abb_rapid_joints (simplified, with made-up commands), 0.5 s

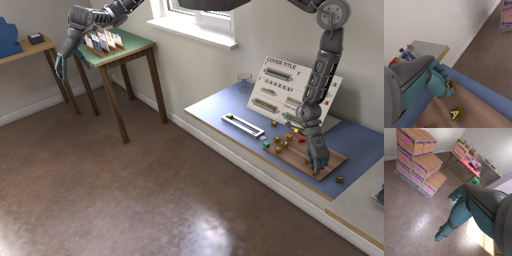R joints 37 46 -37 108 36 -78 39, 583 -254 430, 0 0 -100, 100 0 0, 96, tips 15 -12 123, 21 106 124, 4 106 125, -13 107 122. L joints -22 66 -52 79 -26 -37 150, 164 596 26, -1 0 -100, -60 -80 0, 10, tips 15 -29 124, 16 -63 125, 6 -44 70, -10 -40 62. Torso joints 667. Base. Camera 1063 957 891, -54 -63 -56, -68 72 -14
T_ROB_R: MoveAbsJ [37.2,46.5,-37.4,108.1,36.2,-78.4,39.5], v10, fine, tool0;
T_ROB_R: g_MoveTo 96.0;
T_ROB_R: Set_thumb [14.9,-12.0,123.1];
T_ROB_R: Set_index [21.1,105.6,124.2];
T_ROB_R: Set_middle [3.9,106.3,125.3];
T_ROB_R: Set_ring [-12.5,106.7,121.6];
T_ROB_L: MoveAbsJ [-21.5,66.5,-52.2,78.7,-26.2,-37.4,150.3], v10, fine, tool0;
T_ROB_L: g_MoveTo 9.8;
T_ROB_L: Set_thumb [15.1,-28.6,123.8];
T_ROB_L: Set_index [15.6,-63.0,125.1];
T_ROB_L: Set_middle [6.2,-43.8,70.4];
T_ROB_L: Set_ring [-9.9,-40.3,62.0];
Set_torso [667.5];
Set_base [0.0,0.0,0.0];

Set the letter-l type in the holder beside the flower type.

T_ROB_L: MoveAbsJ [-22.9,69.2,-51.9,82.2,-25.0,-38.6,150.6], v30, fine, tool0;
T_ROB_L: g_MoveTo 0.0;
T_ROB_L: Set_thumb [16.1,-42.4,120.9];
T_ROB_L: Set_index [17.3,-49.2,121.2];
T_ROB_L: Set_middle [6.3,-43.9,64.6];
T_ROB_L: Set_ring [-9.9,-41.5,56.3];
